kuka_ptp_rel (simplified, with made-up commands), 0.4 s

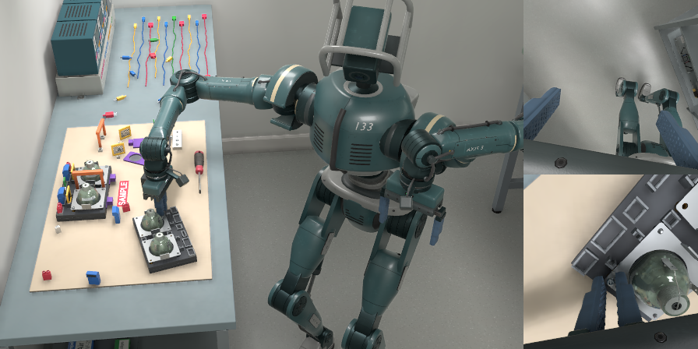R joints 71 75 -75 104 -96 87 -82, 418 -395 51, 0 0 -100, 93 37 0, 13. L joints -13 127 35 106 130 -95 34, 366 316 324, 0 0 -100, 0 -100 0, 110. Torso joints 378. Base. Camera 1443 740 1339, -63 -48 -61, -60 80 -1

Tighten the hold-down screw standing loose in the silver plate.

R: PTP_REL {A1 -0.56, A2 -0.05, A3 0.60, A4 0.01, A5 -0.15, A6 0.15, A7 -22.36}
R: GRIP(0.0)
